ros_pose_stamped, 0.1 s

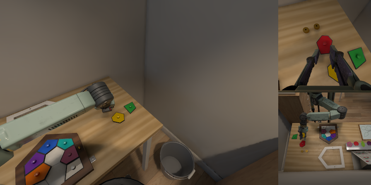R 693 -22 61, 57 -3 -82, -4 -100 0, 32. Base. Camera 234 -31 531, 70 -27 -66, -36 -93 0
pose: {position: {x: 0.6927, y: -0.0216, z: 0.0614}, orientation: {x: 0.954, y: -0.020, z: 0.297, w: 0.007}}
gripper: {position: 0.0319}
base: {forward: 0.0000, left: 0.0000, turn_left: 0.000}

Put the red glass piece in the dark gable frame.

pose: {position: {x: 0.7124, y: -0.0220, z: 0.0601}, orientation: {x: 0.979, y: -0.022, z: 0.204, w: 0.002}}
base: {forward: -0.0001, left: 0.0001, turn_left: 0.000}
